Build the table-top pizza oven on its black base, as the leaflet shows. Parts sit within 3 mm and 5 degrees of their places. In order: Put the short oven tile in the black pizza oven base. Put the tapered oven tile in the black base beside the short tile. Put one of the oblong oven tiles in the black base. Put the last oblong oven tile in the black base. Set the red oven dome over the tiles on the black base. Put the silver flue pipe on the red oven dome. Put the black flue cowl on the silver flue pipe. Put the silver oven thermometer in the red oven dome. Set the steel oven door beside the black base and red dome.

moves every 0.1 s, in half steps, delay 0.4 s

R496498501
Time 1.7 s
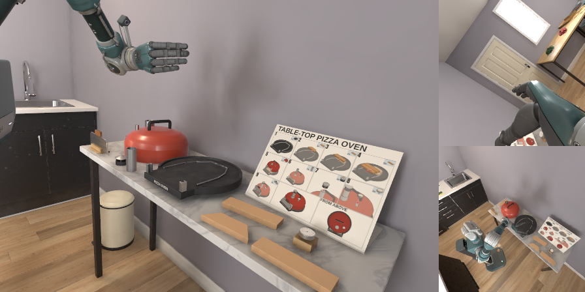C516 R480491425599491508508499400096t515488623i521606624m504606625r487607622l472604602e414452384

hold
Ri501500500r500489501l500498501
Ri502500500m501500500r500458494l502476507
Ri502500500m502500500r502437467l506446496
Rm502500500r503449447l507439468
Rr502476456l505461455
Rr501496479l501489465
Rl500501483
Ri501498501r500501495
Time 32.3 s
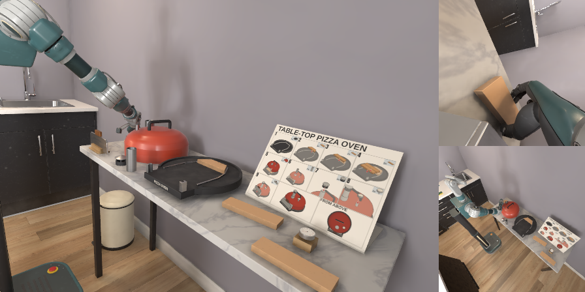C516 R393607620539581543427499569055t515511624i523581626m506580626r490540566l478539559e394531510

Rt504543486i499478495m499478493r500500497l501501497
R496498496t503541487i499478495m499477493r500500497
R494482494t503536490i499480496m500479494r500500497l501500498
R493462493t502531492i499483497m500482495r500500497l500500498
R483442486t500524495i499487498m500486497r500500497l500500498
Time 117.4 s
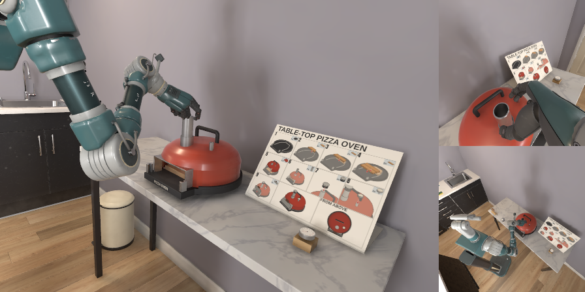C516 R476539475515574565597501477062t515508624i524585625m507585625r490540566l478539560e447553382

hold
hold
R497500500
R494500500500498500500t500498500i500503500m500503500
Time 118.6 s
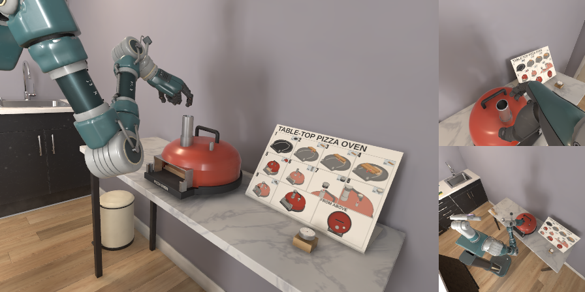C516 R464530475503575566600500495071t515504625i524590625m507591625r490540566l478539560e448553385

R439576541499470501500e492506475
R441578542500470500500e493506479
R441580542500470500500e494504486
R441580542500472500500e496502496
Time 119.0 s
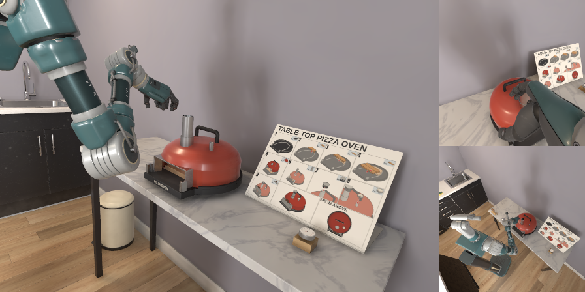C516 R449541486487576564598500520071t515504625i524590625m507591625r490540566l478539560e446554384

R441580542499472499500
R441578542499472499500
R441578542500470500500
R442578544501470499500
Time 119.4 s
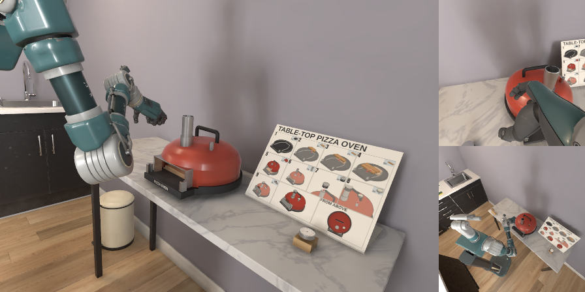C516 R435558495473576559591500541071t515504625i524590625m507591625r490540566l478539560e444555382

R442578544501472499500e500494531
R443578542500474500500
R452570537499478499500
R462558530499486499500
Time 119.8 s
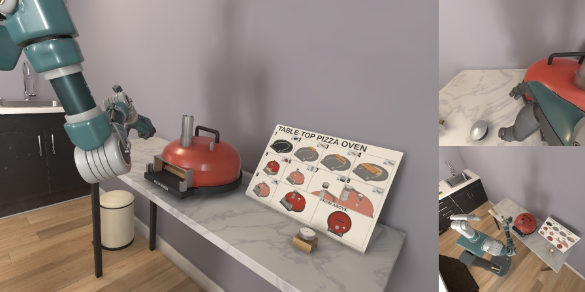C516 R422575505461577551580500561071t515504625i524590625m507591625r490540566l478539560e442555385

R475546520500494500500
R483534511
R490518504
hold
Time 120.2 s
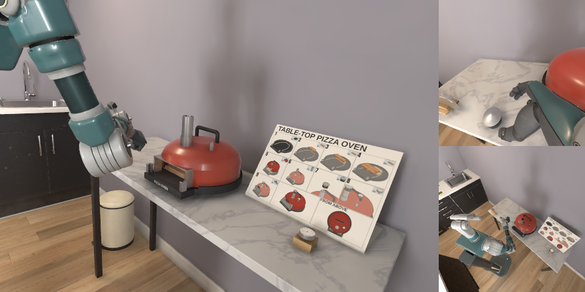C516 R412590513454577544569500572071t515504625i524590625m507591625r490540566l478539560e440554393

hold
hold
hold
R490512510500498500500
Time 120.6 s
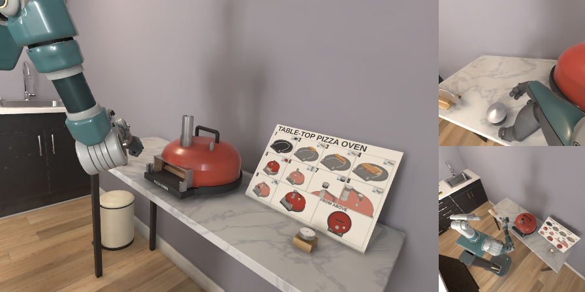C516 R409595514454577544568500573071t515504625i524590625m507591625r490540566l478539560e437554395

R483526520
R479530521501498499500
R479530518
R479528516
R480526514
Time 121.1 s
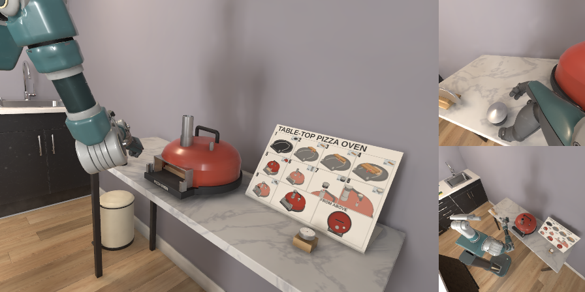C516 R409597516453577543568500573071t515504625i524590625m507591625r490540566l478539560e437554395

R483524514
R486520511
R492510506
hold
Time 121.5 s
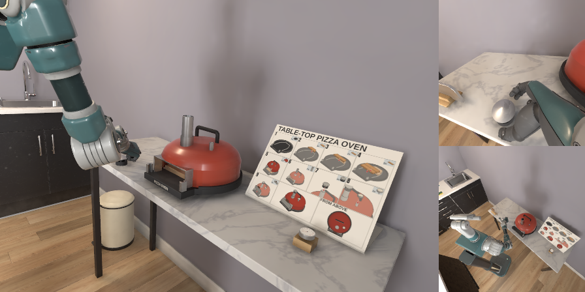C516 R404604520453577543567499574071t515504625i524590625m507591625r490540566l478539560e430554401

hold
Rt500502500i500497500m500497500
Rt500508500i500491500m500492500
Rt500512500i500487500m500488500
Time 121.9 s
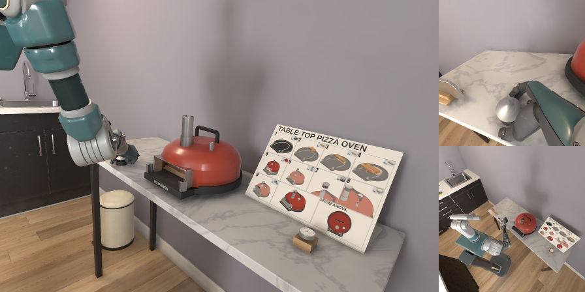C516 R402607522453577543567499574071t515504625i524590625m507591625r490540566l478539560e427554403

Rt500511500i500488500m500488500
Rt500510500i500495500m500493500
Rt500503500i500496500m500495500
Rt501506499i499496500m499496499
Rt502523495i498487498m499488497r500501498l500500498
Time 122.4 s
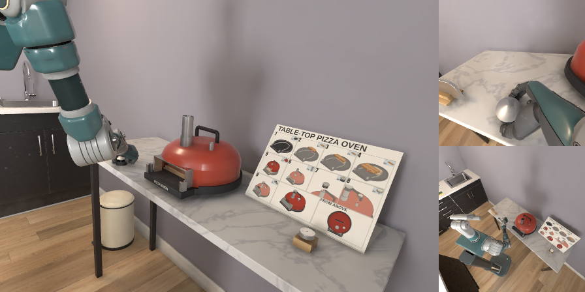C516 R402607522453577543567499574053t515513625i524579625m507581625r490540566l478539560e427554403

Rt503539487i498481495m499482493r500500497l501500497
Rt503540487i498480495m500481494r500500497
R499498499t503538488i499480495m500480494r500500497l501501497
R497482497t503534490i499482496m500482495r500500497e514498500
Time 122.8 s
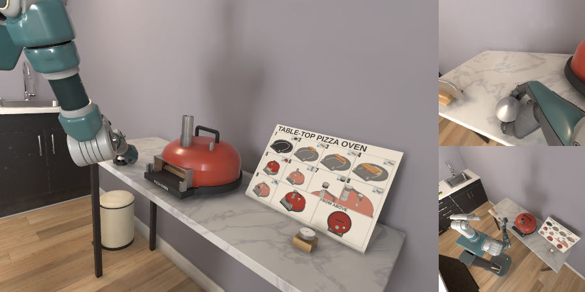C516 R402607522453577543567499574044t515516624i523575625m506576625r490540565l478539559e427554403

R500464494t502529492i499486497m499485496r500500497l501500498
R508452489t502522495i498491498m499489497r500500497l500500498
R518454479t501516497i498494499m499492498l500500498
R518460479t501512498i499496500m500494499r500501497l500500498
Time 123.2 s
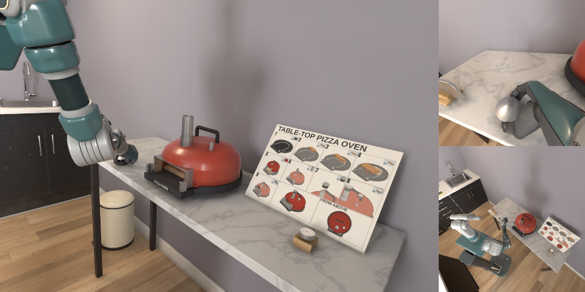C516 R402605522453577543567499574042t515517625i524573625m507575625r490540561l479540555e429553403

R513472484t501509499i500496500m500495499l500501498
R507486493t501510499
R500496497t501516498i499493499m500493499r499501499
R497498500t502520497i499492499m500491498l500501499
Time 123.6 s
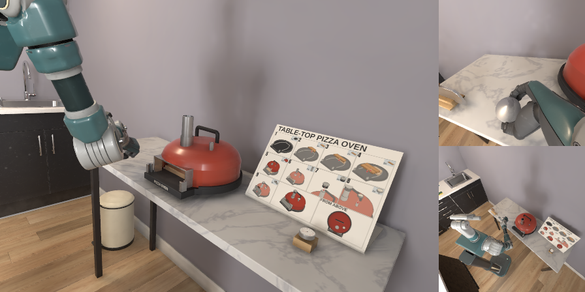C516 R406596518453577543568499574043t514516624i523573625m506575625r490540558l479540553e434554399

Rt502521496i499491498r499501499
R500496497t502519497r500502499
R513480490500504500500t501518497i499492499
R528462483500510503500
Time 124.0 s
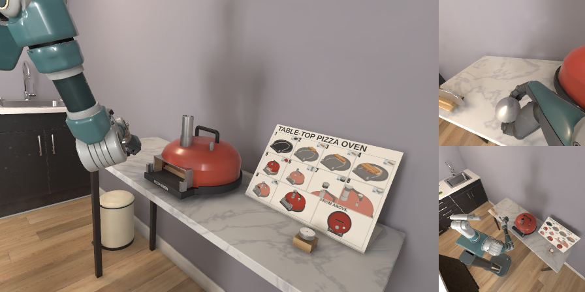C516 R407594518453577543567499574043t515516625i524574625m506575625r490541557l478541551e436554398

R545442475500516503500
R554430469500520500500t501517497m500492498e527500473
R559422466500520500500t501516497i499493498
R562420466500520500500
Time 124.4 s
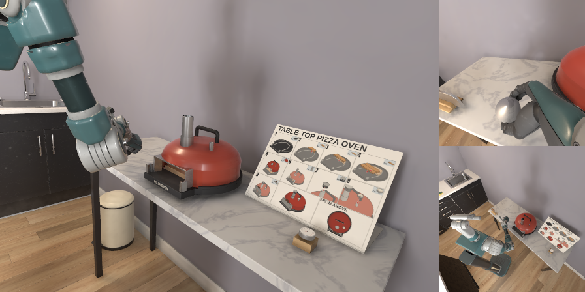C516 R410590516454577545570500571043t514516625i524573626m506575625r490543556l478542551e437554396

R562418466500520500500t501515498
R561418467500522500500t502519497i500492499m500491498
R561418467499522501500t502522496i499491499m500490498e525490494
R561418467499520501500m499490497e530488499
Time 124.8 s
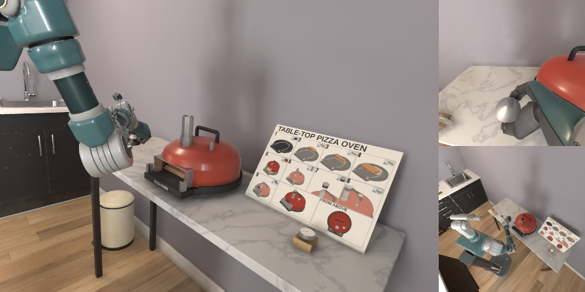C516 R422576510460576551579500562043t514516624i523573625m506575625r490543556l478542551e442554391

R562418466500520500500e528488503
R561420465500522500500t502520496e524488507
R559418466500522500500e524486513
R562420466500522500500t502519497i500492499m500491498e525484517
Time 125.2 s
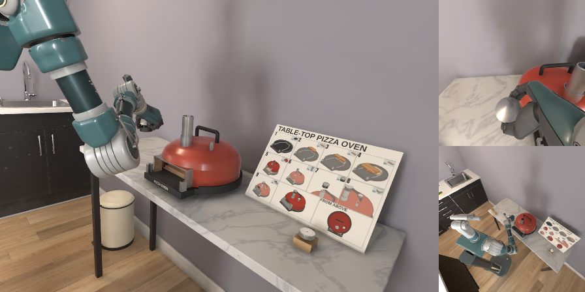C516 R438556502469576557588501547043t514516624i524573625m506575625r490543556l478542551e448552388

R568428463500524500500e527482513
R576440460500526500500e528484506
R582458458500528500500t501518497m500492498e527486493
R582476455499528501500t501517497i499493498e524490484
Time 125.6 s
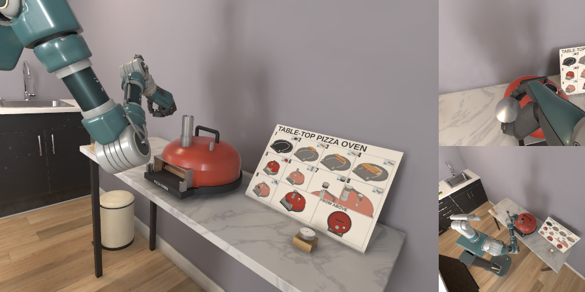C516 R451541496477576561594501533043t515516624i523573625m506575625r490543556l478542551e452550389

R571492460500524500500e517496477
R552508470500518500500t501516497m500493498e508500475
R527522484500512500500t501519497m500492498
R506528494t501521496i499492499m500491498
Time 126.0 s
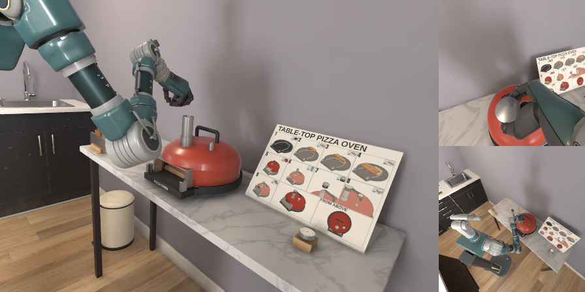C516 R469530488489576564599502514043t515516624i524573626m506575625r490543556l478542551e457547390

R496520499t501523496i499491499m500490498
hold
Rt502521496m500490497
Rt502519496
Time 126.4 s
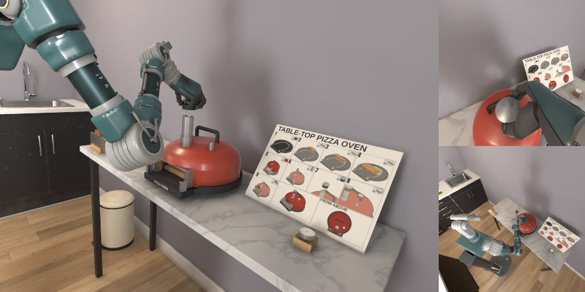C516 R479534482496576565600503502043t515516624i524573625m506575625r490543556l478542551e459547384

R497500500t501517497i499492499m500491498
R496508499499500501500t501516497m500492498
R496516499496500501500
R497516497496500501500
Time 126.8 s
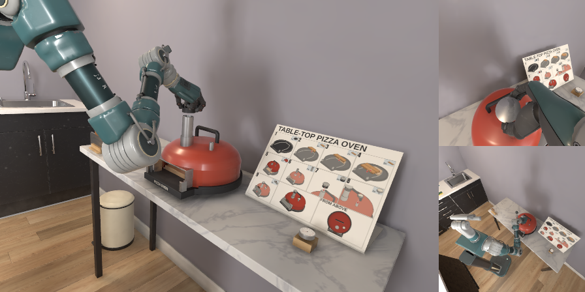C516 R479535482496576565600503502043t514516624i524573625m506575625r490543556l478542551e458548383

R496514499i499493498
R496512499
R496514499t502518497
R497516497t502521497i499492499m500491498
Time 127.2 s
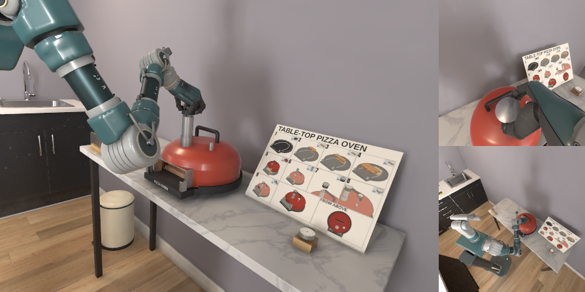C516 R479538482495577563600504502043t514516624i524573626m507575625r490543556l478542551e458548383

R497516497t502522496i499491499m500490498
R497510500m500490497
Rt502521496
R497502500499500501500t501519496
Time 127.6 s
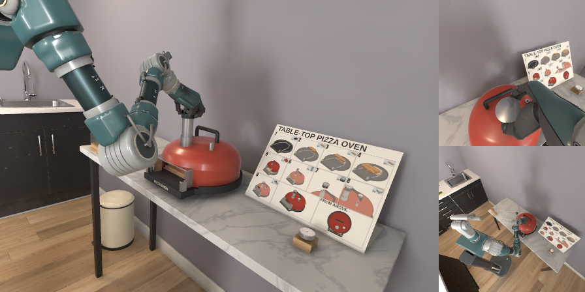C516 R479541482495577563600504502043t514516624i524573625m507575625r490543556l478542551e457549381

Rt501518497i499492499m499491498
Rm499492498
Rt501513498i499494499m500494499
Rt500505500i500498500m500498500
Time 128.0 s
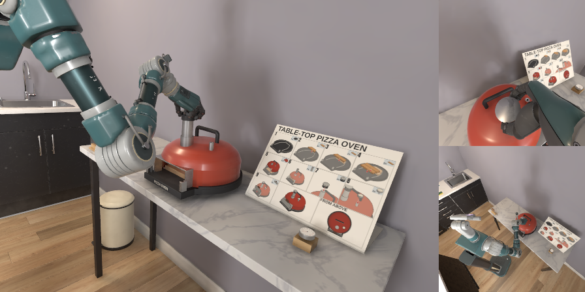C516 R479542482495577563600504502043t515516624i524573625m507575625r490543556l478542551e456549380

Rt500499500i500501500m501500500
Rt500499500m500501500
R496502499t500499500i500502500m500502500
Rt500498500i500502500m500503500
Rt500495500i500507500m500506500r500499501l500499501
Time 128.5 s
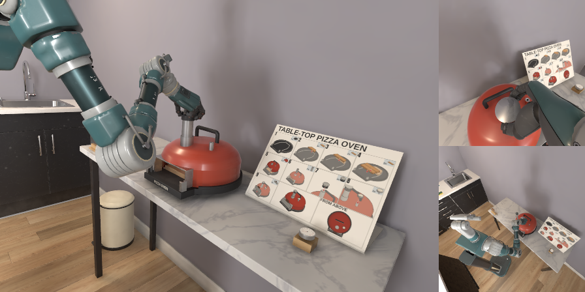C516 R479542482495577563600504502045t515514625i524574626m507575625r490543556l478542551e456549380

Rt500491500i499513500m500511500r500500503
Rt500491500i500513500m500511500r500498506l501498505
Rr500499504l501499504
Rt500498500r500498506
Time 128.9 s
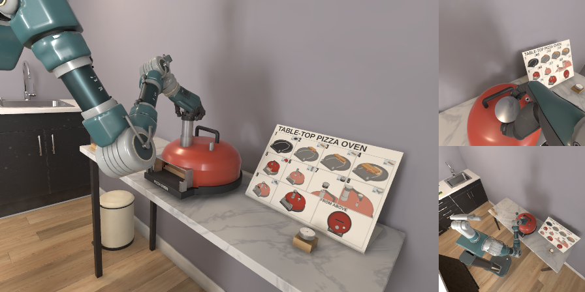C516 R479543482495578563600505502052t515512625i524577626m507579625r490543556l478541551e456549380

Rm499501500r500499505l500500502
Rr500499503
Rr500500502l500500502
Rl500500502
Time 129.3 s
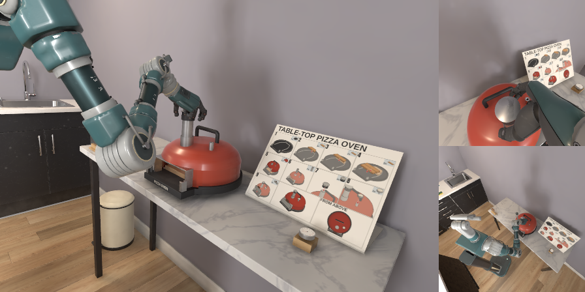C516 R479543482495578563600505502072t515503625i524590626m507590625r490541562l479540555e456549380

hold
R497496497l500500502
R499486487
R499472476l501500501e516492490
R497464469
R499460467
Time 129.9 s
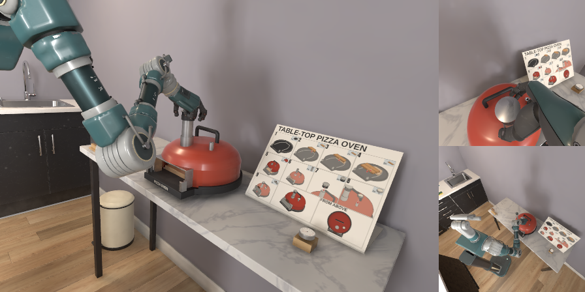C516 R479542482495577563600505502072t515503625i524590626m506590625r490540566l478539558e456549380

R500458466
R499456467
R499450467
R500450469
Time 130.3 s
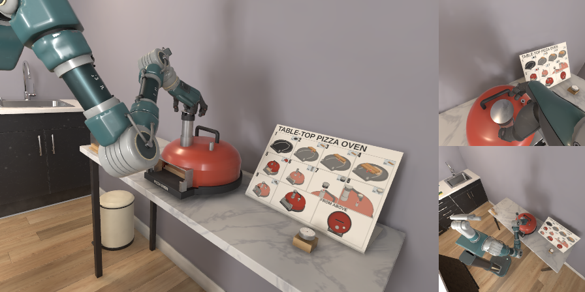C516 R479537477495577563600505502072t515503625i524590626m506590625r490540566l479539560e458548379

R500466480
Re511494497
hold
R496500499
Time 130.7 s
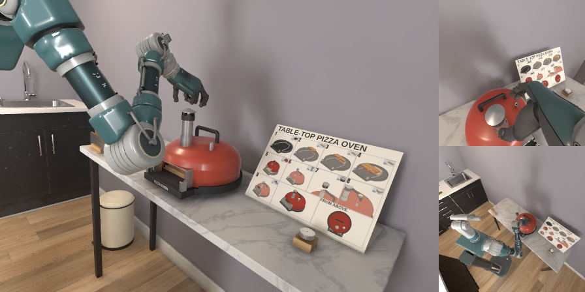C516 R480525469495577563600505502072t515503625i524590626m506590625r490540566l479539560e462546379

hold
Rt500498500i498502500m500495499
Rt500494500i496508500m499477491
Rt500488499i493512499m499462473
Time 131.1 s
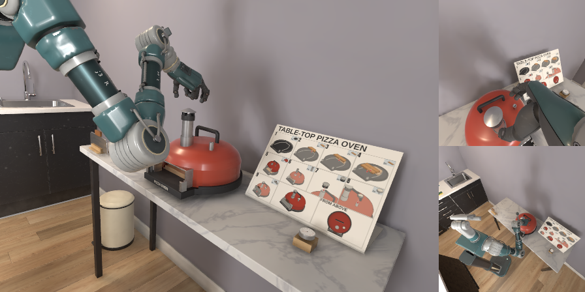C516 R480524468495577563600505502072t515503625i524590626m506590625r490540566l479539560e464545379

Rt500487498i493512498m500462459
Rm501478461
Rm501492476
Rt501498500
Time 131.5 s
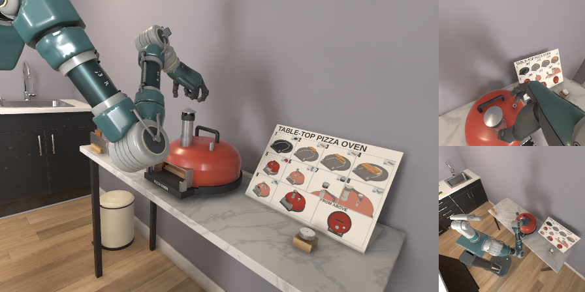C516 R480524468495577563600505502071t515499625i521596626m505574620r490540566l479539560e464545379

Rm500499497
hold
Rm500500499
R500500497t500503501i500492502
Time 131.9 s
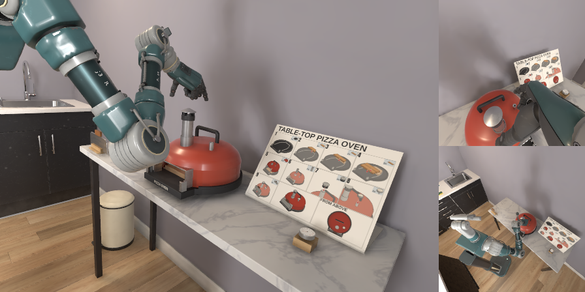C516 R480524468495577563600505502072t515488623i515605624m506544576r490540566l479539560e464545379

R513510484501502499500t500508502i500487502
R531524466501506499500t500511501i500484501
R548536449501508499500t500511501i500488500
R559544438501510499500t500510500i500491500
R565550432501512499500t500510500e482500405
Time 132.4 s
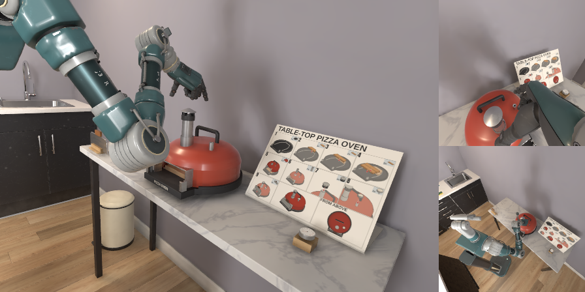C516 R481524468495577563600505502068t515489623i515601625m506544574r490540566l479539560e463545377

R566550434500512497500t500502500e477496409
R566550434500512497500t500516500i501482498m500500498r500500498l500500498e472494421
R566550434501512499500t500502500i500500499m501500500r499500500l500499500e467494428
R568552432501514499500t499501500r500500501e469494438
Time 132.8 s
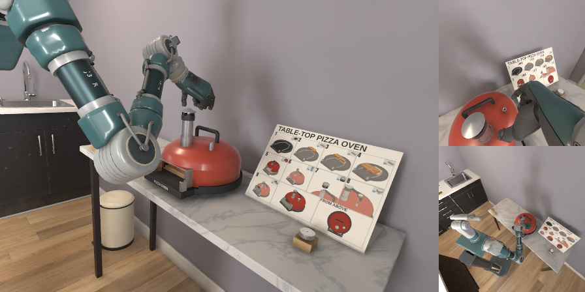C516 R493533457500577564600504496047t516503625i515585626m506544574r490540566l479539560e460546358

R568552432500514497500t499498499i499509500m500500501r500500501l500500501
R568550432500512497500t500500499
R566550434501512499500
R568550432501512499500e482492467
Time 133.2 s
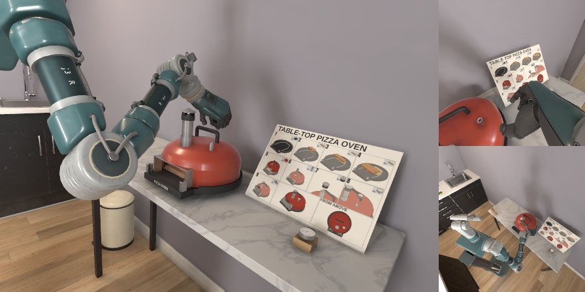C516 R508544442506576564599503487033t515512625i516577625m506544574r490540565l479539559e454545343

R568550432501514499500e487490473
R568550432500514497500e493492482
R566552434500512497500e496494487
R566552434500512497500e503494492
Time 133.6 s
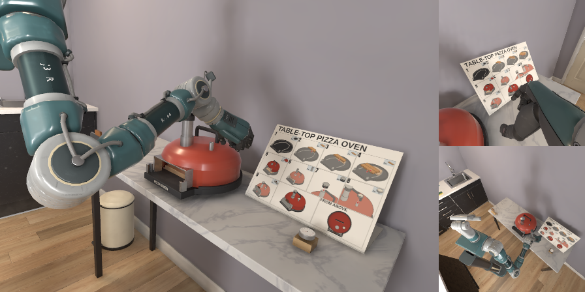C516 R524556427512576564598502478037t515511624i515583625m506544574r490540566l479539560e448543335

R568550432500514497500
R569550434500514497500
R568550435500512500500
R569550434500512500500
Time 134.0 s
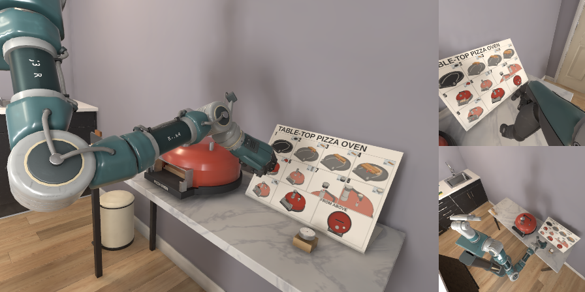C516 R539567412519575563595501470037t515511624i515583625m506544574r490540566l479539560e447542331

R566550436500512497500e531488508
R558548450500510497500
R544546470499508499500
R527540493499506499500
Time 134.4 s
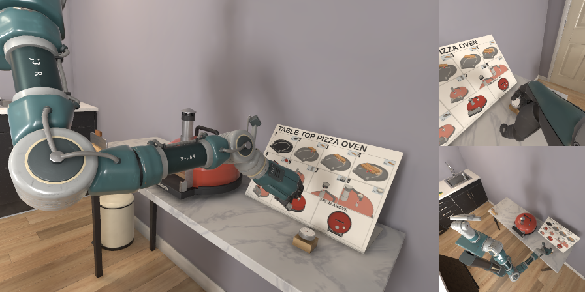C516 R555579397525575561592501461037t515511624i515583625m506544574r490540566l479539560e451541332

R511532508
R500518511
hold
hold
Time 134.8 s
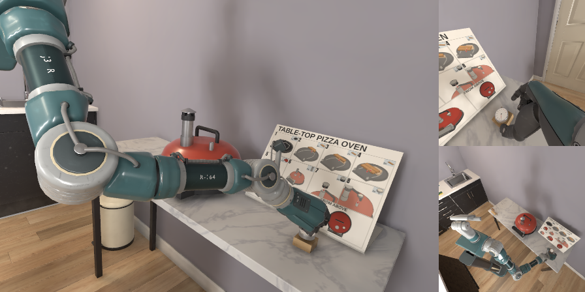C516 R567590388529575559590500455037t515511624i515583625m506544574r490540566l479539560e456540336

R499498499
hold
R499500501
R501512510
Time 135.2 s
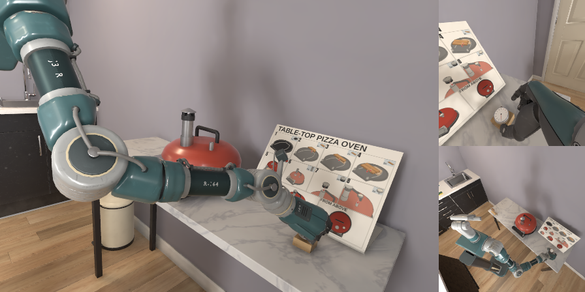C516 R568593390530575559589500455037t515511624i515583625m506544574r490540566l479539560e457541339

R504524518
R507528524501500501500
R508526523
R507522518
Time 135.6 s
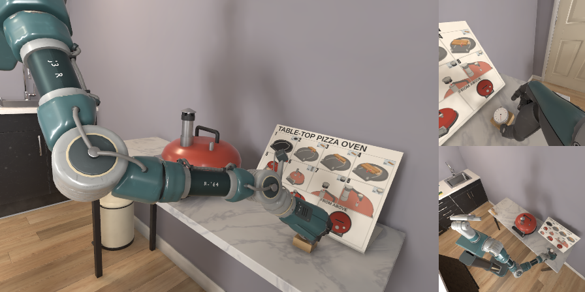C516 R568593390530575559589500455037t515511624i515583625m506544574r490540566l479539560e457541339

R504518516
R500508508
hold
hold
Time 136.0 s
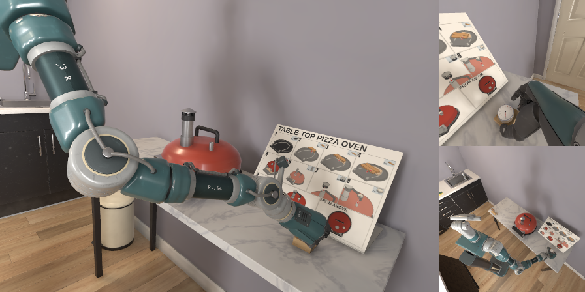C516 R571600395529575559589501455037t515511624i515583625m506544574r490540566l479539560e460543347

Rt500503500i500497500
Rt500509500i500491500
Rt500512500i500488500
R497498500t500511500i500489500
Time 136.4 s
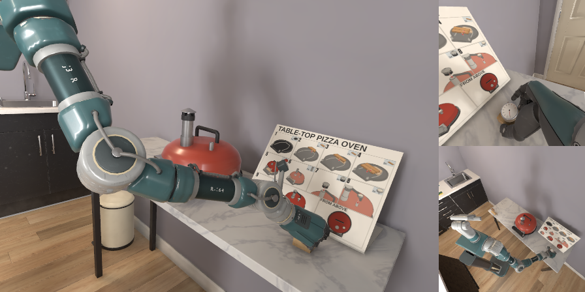C516 R571602396530575559589501455037t515511624i515583625m506544574r490540566l479539560e460543348

Rt500509499i501491499m500500499r500500499l500500499
Rt502524493i503476493m500500497r500500497l500500497
Rt504538485i506462484l501500497
Rt504540484i506460483m500500497r500500497
R497494500t504542483i507458481m500500497r500500497l501501498
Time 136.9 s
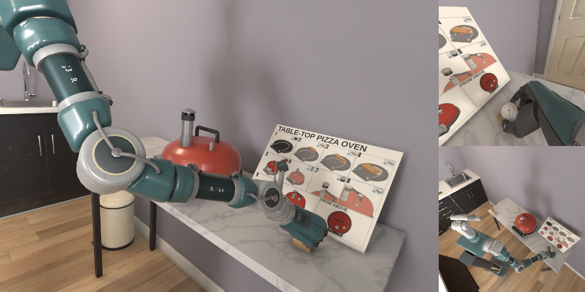C516 R571602396530575559589501455023t515520624i515573625m506543574r490540566l479539559e460543348

R497480500t504540484m500500497l501501498
R497462497t505537485i505461484m500500497r500500497l500500498
R492452492t505533488i505465487m500500497r500500497l500500498
R489452486t504530490i504469489m500500497l500500498
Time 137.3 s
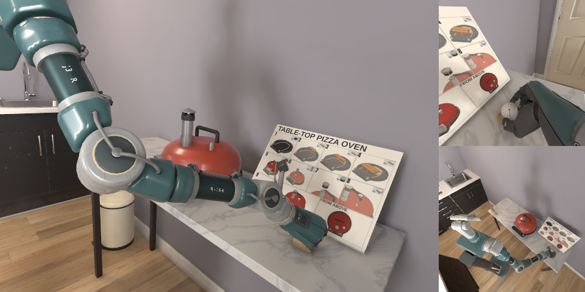C516 R571602396529575559589501455020t515523624i516572625m506544571r490540563l479539556e460543348

R487462482t503527492i504471491m500500497r500501497l500501498
R489470483t502524493i504474493m500500497l500501498
R490484490t502523494i504476494m500501498
Rt502521494i504477494r499501499l500501499
